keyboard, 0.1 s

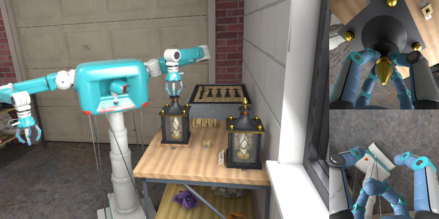R -709 501 1215, 1 100 -1, -36 1 93, 15, tips 0 -46 123, 30 0 123, 0 -17 79, -29 0 123. L 33 357 1427, 0 100 0, 100 0 -4, 15, tips 0 16 122, 17 0 123, 0 -13 122, -12 0 122. Base. Camera 645, -2 30 95, 100 6 0

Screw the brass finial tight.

R> x1 L> a1 e12 x15 thumb 0 -1 -1 index -1 0 -2 middle 1 1 -2 ring 1 0 -2
